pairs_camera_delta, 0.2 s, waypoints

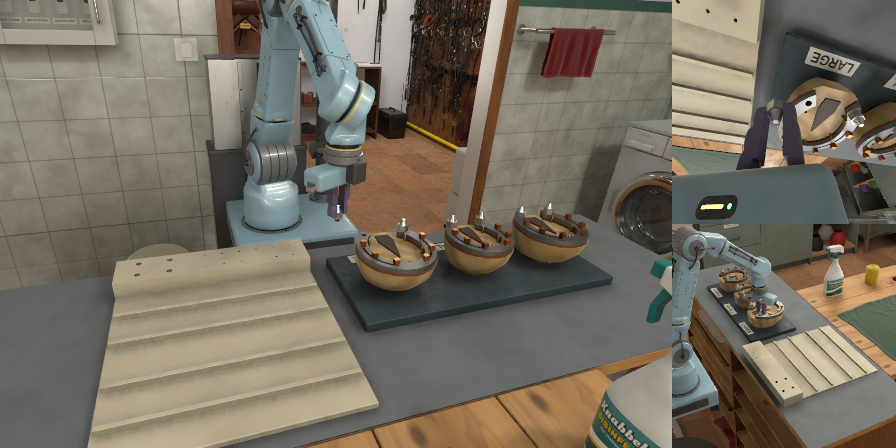R 9 -32 824, -4 90 44, 69 -29 66, 17. Base. Camera 486, 3 -90 -44

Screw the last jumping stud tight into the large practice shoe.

position x=+32 y=-1 z=+4 rotation rx=+0.3 ry=-7.2 rz=-3.5 grip=-17 | base forward=+0 left=+0 turn_left=+0.0
